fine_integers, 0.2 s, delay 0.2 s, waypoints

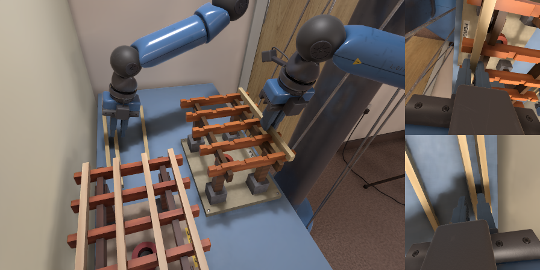R 567 -100 814, 25 1 -97, 97 3 25, 18. L 202 101 948, 3 -20 -98, 100 0 3, 10. Base. Camera 515 464 1299, -27 -69 -68, -95 30 8
56684,-10031,81445,20519,21265,2670,1782,20247,10131,94836,21088,20995,-1815,984,0,0,0

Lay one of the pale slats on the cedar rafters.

56714,-10035,80420,20554,21218,2714,1782,20254,10137,94808,21104,21017,-1773,0,36,20,4
